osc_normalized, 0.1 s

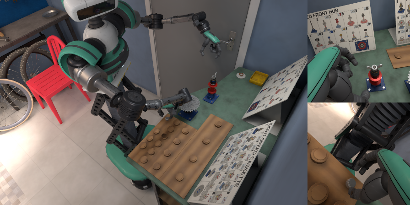R 334 -88 55, -2 0 -100, -98 19 2, 37, tips 15 21 125, 24 72 125, 6 73 125, -10 41 66, -22 40 59. L 525 213 271, -8 -42 -90, -98 19 -1, 40, tips 15 -9 117, 15 -85 118, 6 -43 75, -9 -40 66, -21 -39 60. Base. Camera 567 -792 995, -26 62 -74, 95 28 -10

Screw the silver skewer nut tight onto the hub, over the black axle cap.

[0.000, 0.000, 0.000, 0.000, 0.000, 0.000, 0.23, 0.000, 0.000, 0.000, 0.000, 0.000, 0.000, 0.000, 0.000, 0.000, 0.000, 0.000, 0.000, 0.000, 0.000, 0.000, 0.000, 0.000, 0.000, 0.000, 0.000, 0.000, 0.16, 0.000, 0.000, 0.000, 0.000, 0.000, 0.000, 0.000, 0.000, 0.000, 0.000, 0.000, 0.000, 0.000, 0.000, 0.000, 0.000, 0.000, 0.000]
